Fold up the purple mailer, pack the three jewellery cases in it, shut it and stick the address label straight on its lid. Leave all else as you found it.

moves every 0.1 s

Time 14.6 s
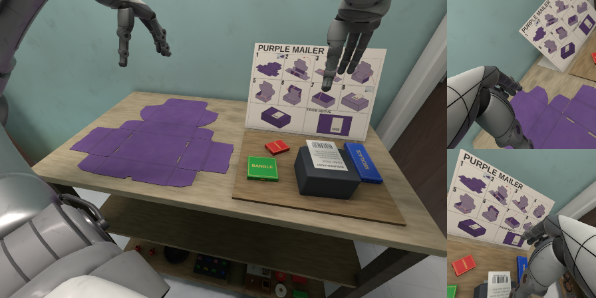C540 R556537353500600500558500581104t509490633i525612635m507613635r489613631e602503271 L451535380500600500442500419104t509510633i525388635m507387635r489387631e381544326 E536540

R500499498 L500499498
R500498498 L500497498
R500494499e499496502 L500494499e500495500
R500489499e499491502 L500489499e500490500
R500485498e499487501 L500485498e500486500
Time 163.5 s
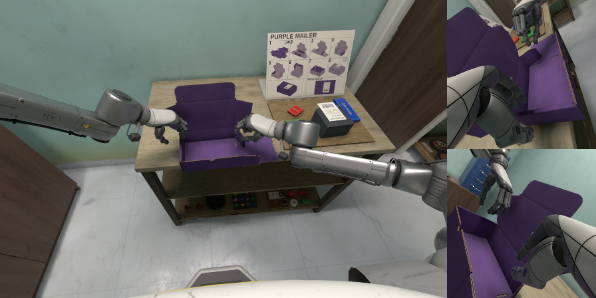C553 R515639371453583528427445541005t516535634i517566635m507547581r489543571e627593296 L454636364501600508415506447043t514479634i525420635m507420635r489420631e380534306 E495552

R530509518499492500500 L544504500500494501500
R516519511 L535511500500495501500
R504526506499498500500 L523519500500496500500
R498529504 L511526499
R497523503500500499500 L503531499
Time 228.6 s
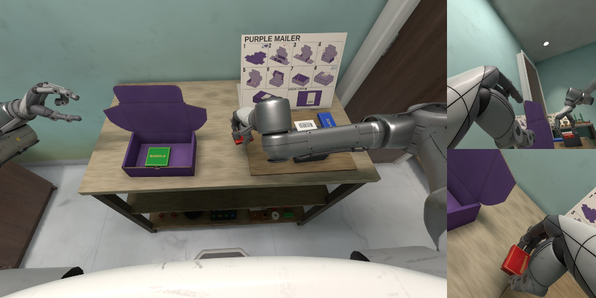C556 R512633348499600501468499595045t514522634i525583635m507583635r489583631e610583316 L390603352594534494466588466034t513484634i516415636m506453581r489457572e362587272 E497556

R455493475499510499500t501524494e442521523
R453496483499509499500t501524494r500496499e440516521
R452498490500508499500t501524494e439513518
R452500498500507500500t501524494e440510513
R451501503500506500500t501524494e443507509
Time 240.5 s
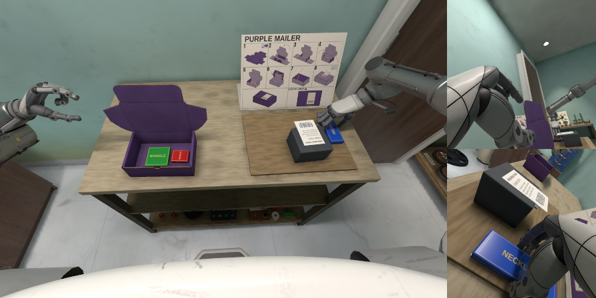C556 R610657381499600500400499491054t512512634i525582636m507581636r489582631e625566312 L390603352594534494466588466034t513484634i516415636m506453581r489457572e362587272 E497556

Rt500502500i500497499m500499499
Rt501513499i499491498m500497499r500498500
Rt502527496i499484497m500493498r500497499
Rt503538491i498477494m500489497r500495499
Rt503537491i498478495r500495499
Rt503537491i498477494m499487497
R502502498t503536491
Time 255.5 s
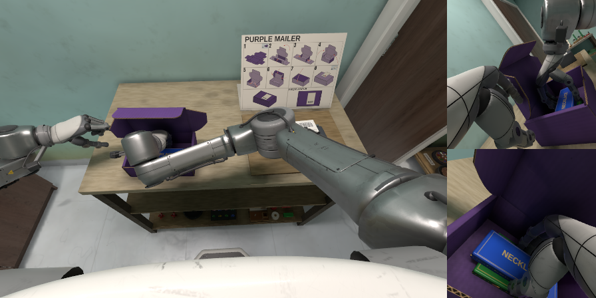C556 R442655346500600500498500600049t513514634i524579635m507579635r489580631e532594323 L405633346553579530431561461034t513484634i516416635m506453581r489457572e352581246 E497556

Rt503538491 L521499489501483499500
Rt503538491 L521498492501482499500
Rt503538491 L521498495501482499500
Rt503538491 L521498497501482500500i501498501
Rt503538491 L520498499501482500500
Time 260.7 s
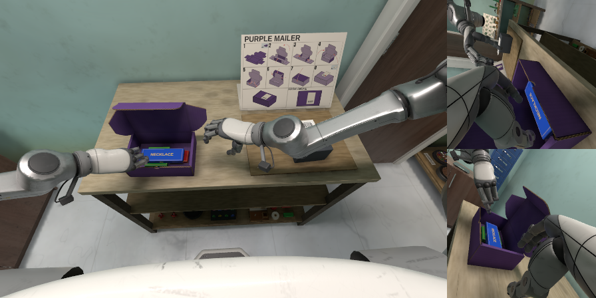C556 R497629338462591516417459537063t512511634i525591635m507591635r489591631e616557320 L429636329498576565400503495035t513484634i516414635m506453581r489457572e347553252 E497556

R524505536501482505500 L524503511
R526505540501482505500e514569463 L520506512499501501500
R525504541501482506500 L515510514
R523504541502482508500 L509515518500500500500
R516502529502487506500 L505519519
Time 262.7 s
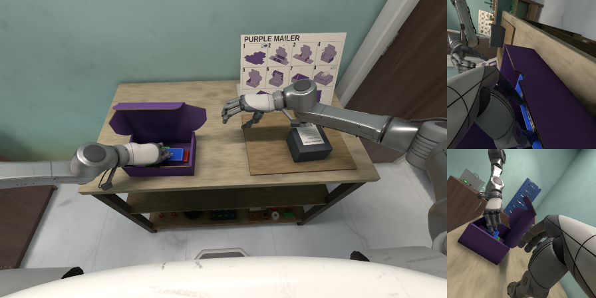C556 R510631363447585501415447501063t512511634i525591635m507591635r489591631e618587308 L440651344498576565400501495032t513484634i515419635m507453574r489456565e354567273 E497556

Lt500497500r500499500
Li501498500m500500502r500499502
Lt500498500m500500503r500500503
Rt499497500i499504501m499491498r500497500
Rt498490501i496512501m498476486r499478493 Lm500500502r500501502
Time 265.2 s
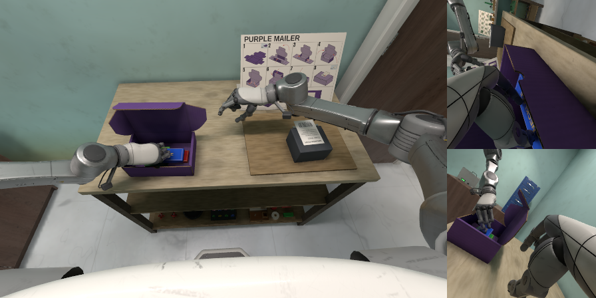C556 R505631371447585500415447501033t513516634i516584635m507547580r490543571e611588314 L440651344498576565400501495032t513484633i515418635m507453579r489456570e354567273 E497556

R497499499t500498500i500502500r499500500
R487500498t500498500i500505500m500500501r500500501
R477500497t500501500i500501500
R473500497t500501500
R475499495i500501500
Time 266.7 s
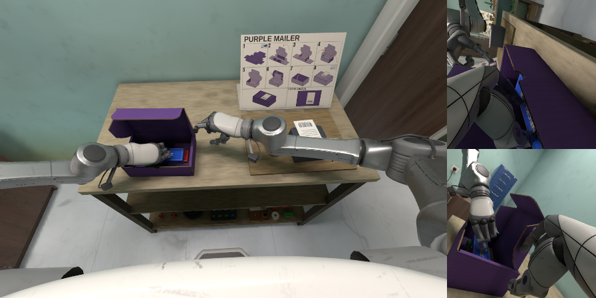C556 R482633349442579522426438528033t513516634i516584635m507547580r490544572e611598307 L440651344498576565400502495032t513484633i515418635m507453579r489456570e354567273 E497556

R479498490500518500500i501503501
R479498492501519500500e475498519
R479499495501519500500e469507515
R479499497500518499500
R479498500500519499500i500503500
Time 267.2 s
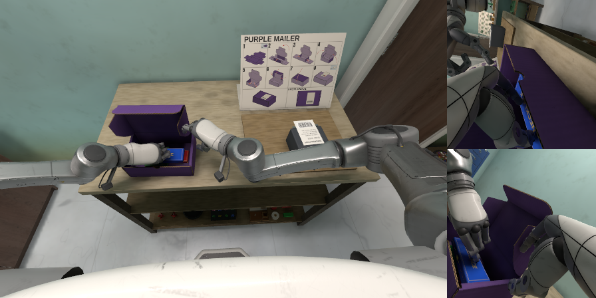C556 R472632346453579540441438552034t513516634i517585636m507547580r490544572e598599315 L440652344498576565400502495032t513484633i515418635m507453579r489456570e354567273 E497556

R481499501501517499500
R489500501501509499500
Ri500502499
hold
R503500501500498500500
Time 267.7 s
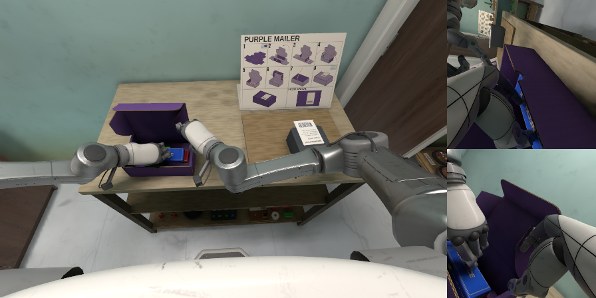C556 R468632347460579547449438560034t513516634i516586635m507547580r490544572e588605315 L440652344498576565400501495032t513484633i515418635m507453579r489456570e355567273 E497556

R510500500500491500500
R517501500500484500500e534477501
R521502500500481500500e538475498
R524502502500481500500i500501501e537480492
R527501503499481500500
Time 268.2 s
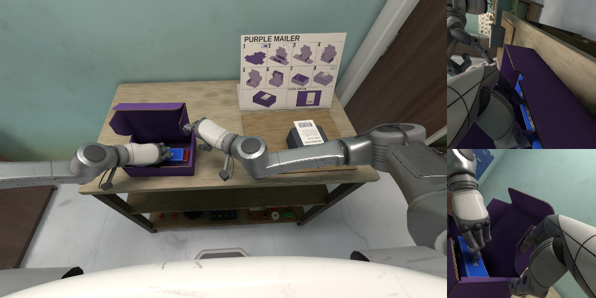C556 R476632346449578536435438544035t513516634i516587635m507547580r490544572e604596314 L440652344498576565400502495032t513484633i515418635m507453579r489456570e354567273 E497556

R531502504499480500500
R533502505499480500500i500499500
R530503506499483500500i500498500
R518502504499490500500
R506501501
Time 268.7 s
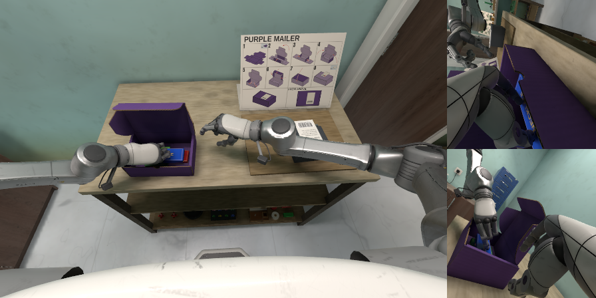C556 R490633348441579519425439523034t513516634i516586636m507547580r490544572e616600301 L439652344498576565400502495032t513484633i515418635m507453579r489456570e354567273 E497556

hold
hold
R499493506494503502500 L498497490
R499486511487507505500 L496486481
R499483511485508505500 L496476478i501499500
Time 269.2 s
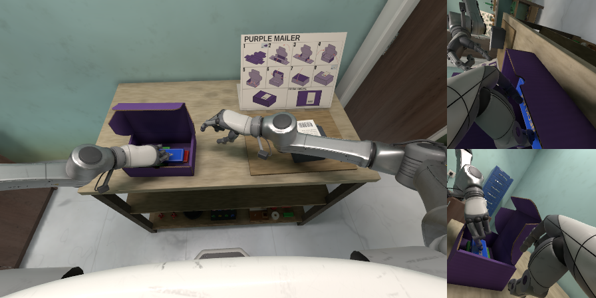C556 R490630350439578513428439533034t513516634i516586636m507547580r490544572e617597302 L439649340498576564400502495032t513483634i516416635m507453579r489456570e353564270 E497556

R499483510485508505500 L495472477t500501501m500500501r500500501
R499484510485508505500 L493473478499499499500
R500485511486508505500 L489476482498498498500i500499500m500500501r500500501
R500487510487508504500 L480483490496498496500
R499488509489507503500 L473489496495497494500
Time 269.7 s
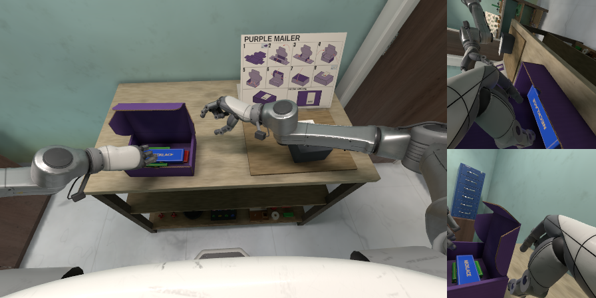C556 R489623355434575502439445557034t513516634i516586636m507547580r490544572e617588308 L434637330499578563400504493034t513484634i516415635m507453580r489456571e348552257 E497556

R499489507490505503500 L467492498494496494500
R499488508489506504500 L459491498492495493500
R498487509488507504500 L452489499491495491500
R495488508489506503500 L449488499491495490500
R491491506491505503500 L450488500491494489500
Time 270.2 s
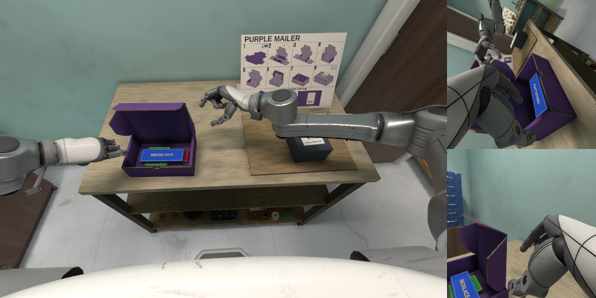C556 R487615361429570492451458576034t513516634i516586636m507547580r490544572e616581314 L410631329508587549403518483034t513484634i516414635m507453580r489456571e345554234 E497556

R487494504494504502500 L456489504490493489500
R484496502 L465489508489493489500
R482498500499501500500e484497513 L477489513487492488500
R482499499e484498512 L488489517486492487500
R489499498e489500507 L496489520485492486500
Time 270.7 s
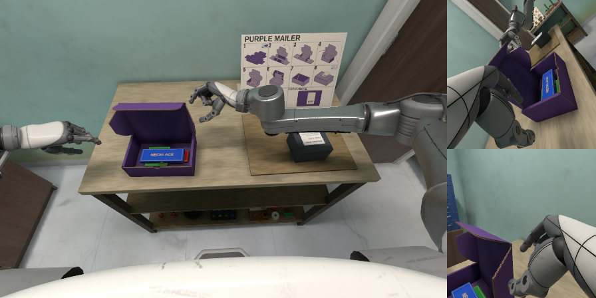C556 R478614362427568491454462581034t513516634i516586636m507547580r490544572e608579320 L394625333524592530413535464034t513484634i516414635m507453580r489456571e345552235 E497556

Re496500502 L500489521485491485500
L503489522485491485500
L505490523485492485500
R501500499 L505490523485492485500
L504490523485491485500
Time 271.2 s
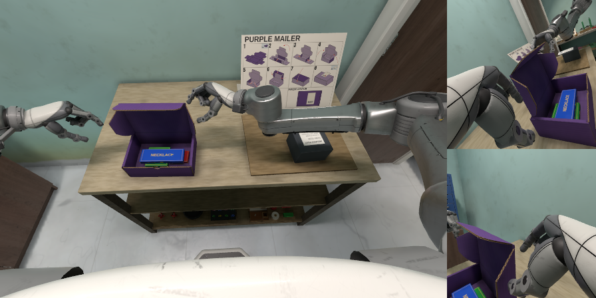C556 R477614361427568491455462581034t513516634i516586636m507547580r490544572e608579320 L396620345548587509433543440034t513484634i516414635m507453580r489456571e347559248 E497556

L504490523485491485500
L505491522485491485500
L507491520487492487500
L510492517489493489500
L515495511492495492500
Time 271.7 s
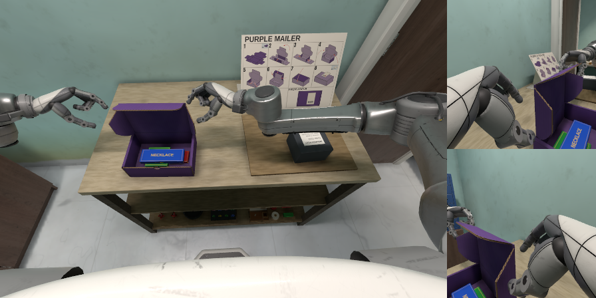C556 R477614361427568491454462581034t513516634i516586636m507547580r490544572e608579320 L399615356568573497453540421034t513484634i516414635m507453580r489456571e350565258 E497556

L519496507496497495500
L522498502498498498500
L524498500
L516499499
L506499499
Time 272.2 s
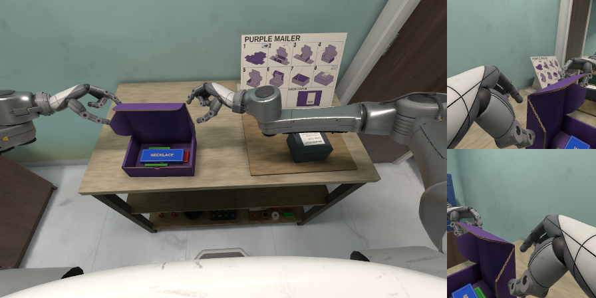C556 R477614361427568491454462581034t513516634i516586636m507547580r490544572e608579320 L410614359573568495459538417034t513484634i516414635m507453580r489456571e351567260 E497556

hold
hold
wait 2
R503499498 L502498498
hold
hold
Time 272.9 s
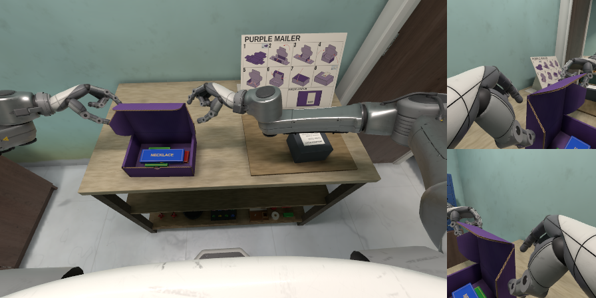C556 R477614361427568491454462581034t513516634i516586636m507547580r490544572e608579320 L410614359573568496460538417034t513484634i516414635m507453580r489456571e351566260 E497556

hold
R493500496 L509500496
R484500492499501500500 L519501494499501500500
R481500490500499499500e484498511 L521501493500503501500
R483501489503496499500e485499509 L520501491503506501500
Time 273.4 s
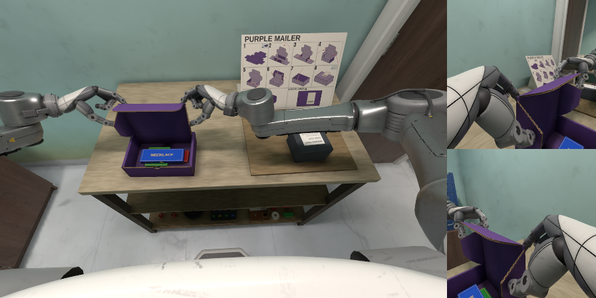C556 R470614358428569490453462580034t513516634i516586636m507547580r490544572e604579322 L417614357572569493457538418034t513484634i516414635m507453580r489456571e351567260 E497556

R487502486508494500500 L516501487508507501500t500500499
R493503483512494500500 L510502483512506501500
R497505479515495500500 L506505479515505500500
R499506477517496501500 L503507478517504499500i500501500
R500509478517496501500t500502500i500496499r500500499 L502508478517503499500t500494500i501506500m500500499r500500499
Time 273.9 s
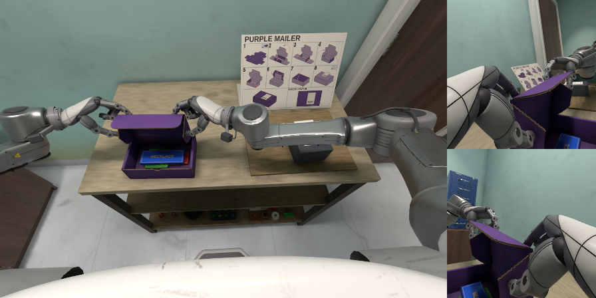C556 R467617349428570502446443563035t513515634i516586636m507547580r490544572e602589319 L421617348571570504449556435035t513485634i516414635m507453580r489456571e350573253 E497556

R500511479516496501500t500507500i501491499m500500497r500500497 L502510479516503499500t500493500i501508499m500500497r500500497
R500512479516496500500t500508499i501490499 L502512480516504500500t500493500m500500496
R500513481516496499500t500508499m500500496r500500497 L502514481516505502500t500494499i501507499r500500497
R500515482516495498500t500506499m500500497r500500497e498525481 L503514482517505503500t500496500i500504500m500500497r500500497
R500516482517495497500t499503500i500496500m500500497r500500497e498523482 L503515483517505504500t500497500i500503500m500500497r500500497
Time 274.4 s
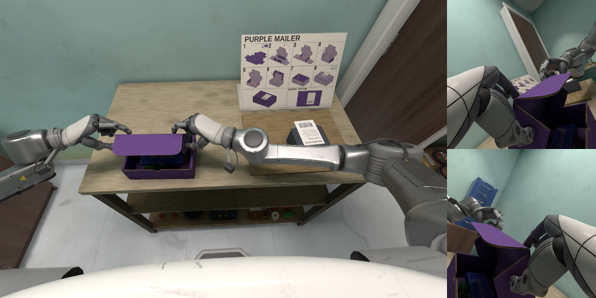C556 R467624339429568518441428538027t514521634i517580635m507547576r490544567e603604308 L421624338570568521442571460028t514480634i517420635m507453575r489456566e351582242 E497556

R499517484517495495500t499501500i500498500m500500497r500500497e497523481 L503516484516505504500t500499500i500501500r500499498
R499515485514495495500t499500500i500499500r500501498e496517486 L502515486514504505500t499499500m500500499r500499500
R499507489503497494500t499499500m500501500r500501500e499481518 L502508490504502507500t499499500i500499500m500500502r500500501
R500499495493500492500t499500500i500501500m500500502r500500502e499447546 L501499495492500508500r500500502
R502497499488501491500t499500500m500500503r500500503e495438548 L500496498487499509500t499500500m500500503r500500502
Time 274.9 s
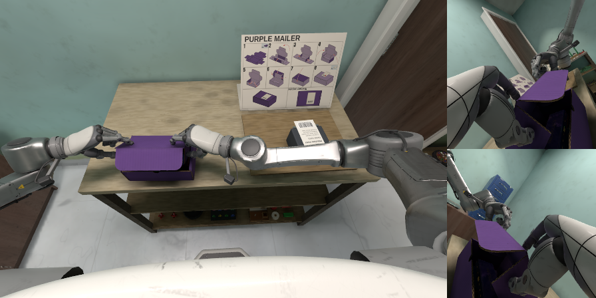C556 R467629334436574520431433529029t513518634i516581635m507547575r490544566e602600312 L421629334562575523432566468029t513481634i516419635m507453575r489456567e351583239 E497556

R503497499487501490500t499500500r500499503 L501496498487499509500m500500502r500500502
R502496498488502490500t499500500m500500502 L501496497488499509500m500500502r500501502
R502496498489502490500m500500502 L501496497489499509500i500500501
R502497498493501494500r500500501 L500496498493499506500m500500501r500500501
Ri500503500m500500503r500500503 Li500501500m500500501r500500501
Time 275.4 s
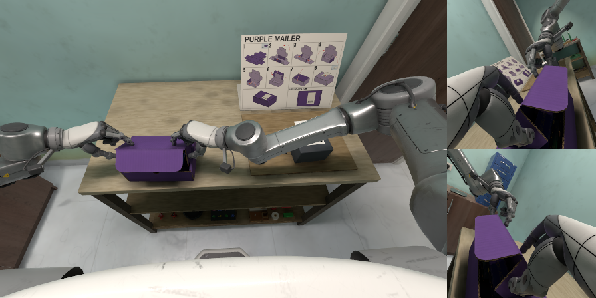C556 R468629333448585507424450542030t513518634i516582635m507547578r490544569e597576327 L421628332551586509425549456030t513481634i516417636m507453578r489456569e348569244 E497556

Rt499498500i500504500 Lt499503500i500497500m500500503r500500502
Ri501505500 Lr500500502
Ri501502500 Li500497500
Lt500501500
Ri500499500
R502495498497501498500
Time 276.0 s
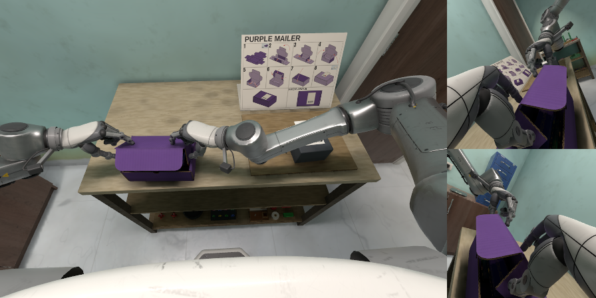C556 R468628333448585507424450541034t513516634i517586635m507547580r490544571e597575327 L421628332551586509425549456035t513484634i516413635m507453580r489456571e348568244 E497556

R503487496492504495500i499499500 Li501500500
R503484495489506492500
R502486496489506490500
R502489497489506488500
R501490498488506487500 Li500501500
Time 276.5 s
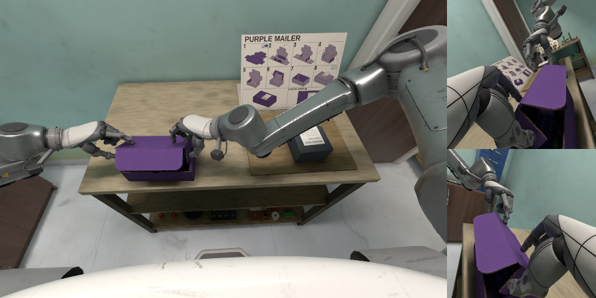C556 R469623331462592495423471557034t513516634i516585635m507547580r490544571e589553335 L421628332551585509425549456035t513484634i516413635m507453580r489456571e348568244 E497556

R501491499487506488500 Li500502500
R501492500487506490500e474450505
R500494500487506492500
R499494501487506494500 Li500502500
R499495501486506496500
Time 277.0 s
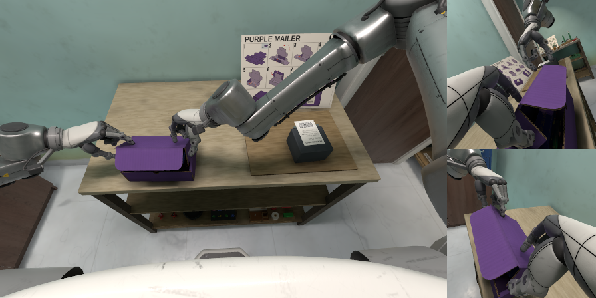C556 R470619331476594474428501569034t513516634i516585635m507547580r490544571e577530337 L421628332551585509425549456035t513484634i516413635m507453580r489456571e348568244 E497556

R500497500485507498500 Li501503500
R500497500485508500500
R499497501485509501500
R499499500485509502500
R499500499487509503500
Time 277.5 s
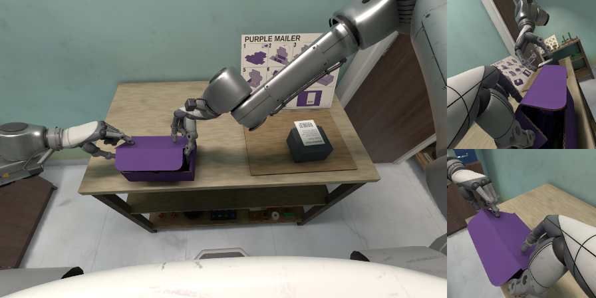C556 R468618330472584454438521575034t513516634i516585635m507547580r490544571e575525337 L421628332551586509425549456035t513484634i517414635m507453580r489456571e348568244 E497556

R499500499489511504500
R499501498491512505500
R499503497493513506500
R498504497496514507500 Li500503499
R497505495499515507500e519552496
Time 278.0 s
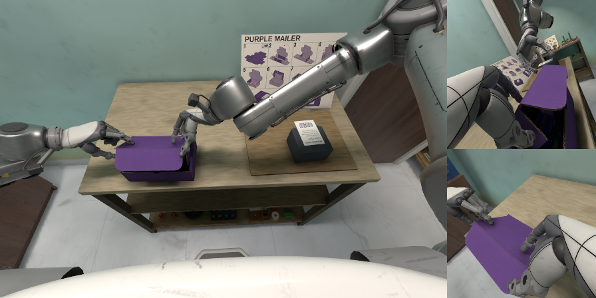C556 R466619330451570448455530584034t513516634i516585635m507547580r490544571e584542336 L421628332551586509425549456034t513484634i517414635m507453580r489456571e348568244 E497556

R498506494502514506500
R498507493507510504500 Li500502500
R498508491512506502500
R499507492511503501500i501500500 L498495502
R500504494506501500500 L493487507i500499501
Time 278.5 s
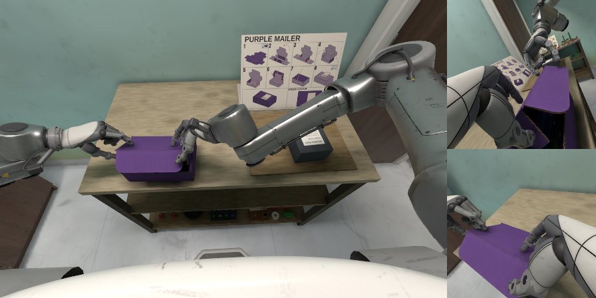C556 R464623328440573467468516593035t513516634i516586635m507547580r490544571e588563334 L420628333551586509425549456033t513484634i516417635m507453580r489456571e348568244 E497556

L492482512500501501500i500498501
L494483516500503504500
L501488522500507508500i500499500
L511494527499512513500
L517497531499514517500
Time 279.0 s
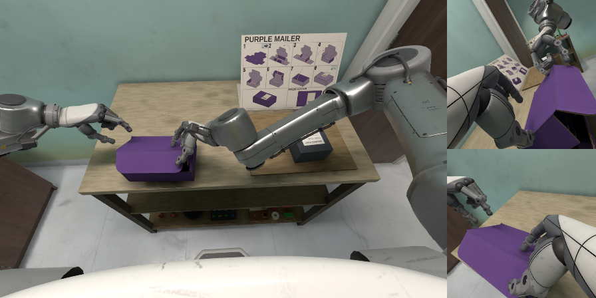C556 R464623327440573468468514594035t513516634i517587635m507547580r490544571e588564334 L419622343542591504416540464034t513484634i516414636m507453580r489456571e350564258 E497556

Ri499498501 L519498532500515518500
L521499531500515518500
L522500529500515518500
L524503525500513516500
L528506521500510513500
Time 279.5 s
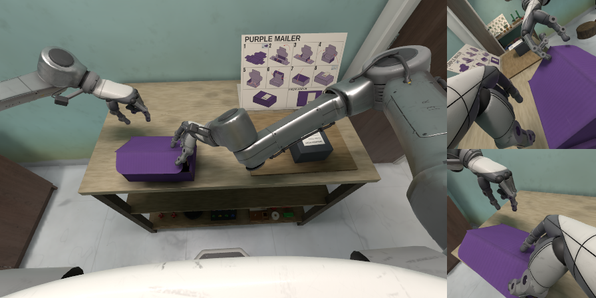C556 R464623327440573468468514594034t513516634i516585636m507547580r490544571e588564333 L428624360510599495401510490034t513484634i516414636m507453580r489456571e362560288 E497556

L533510515501507509500
Ri500500499 L537514509501504506500
L540518504501502503500
L543520501
L540521499
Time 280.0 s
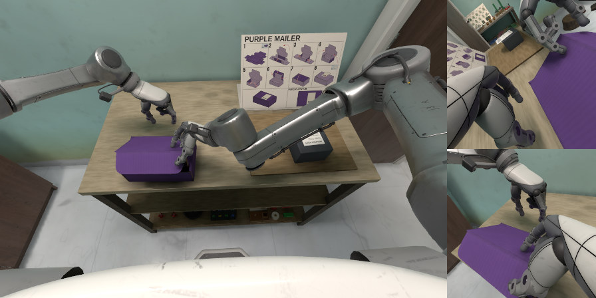C556 R464623327440573468468514594034t513516634i516586635m507547580r490544571e587564333 L448633365500600495400500498034t513484634i516414636m507453580r489456571e375564303 E497556

L532523497
L521525496
R500499499 L510527494
L503525492500500500500
L500518490
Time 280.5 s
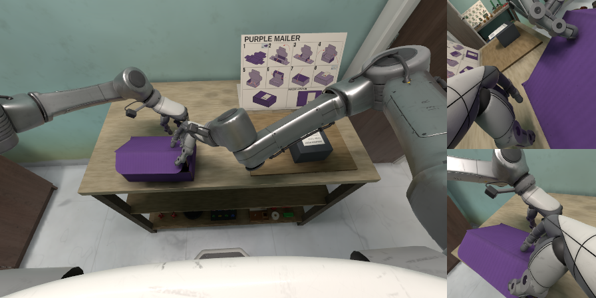C556 R464623327440573468468515594034t513516634i516586635m507547580r490544571e587564333 L458647363500600494400500498034t513484634i516414636m507453580r489456571e381573306 E497556

Ri500499500 L500510492
L501504495
L501500498
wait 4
L500499499
R500500498
